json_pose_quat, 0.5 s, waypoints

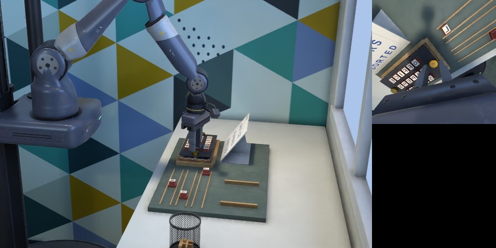R 503 77 80, -1 1 -100, -35 -94 0, 29. Base. Camera 736 -1555 785, -15 92 -36, 99 17 2
{"arm": {"position": [0.503, 0.077, 0.080], "rotation": [0.002, -0.984, 0.177, 0.003], "gripper": 0.029}, "base": [0.000, 0.000, 0.000]}

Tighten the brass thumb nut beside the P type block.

{"arm": {"position": [0.504, 0.078, 0.066]}}
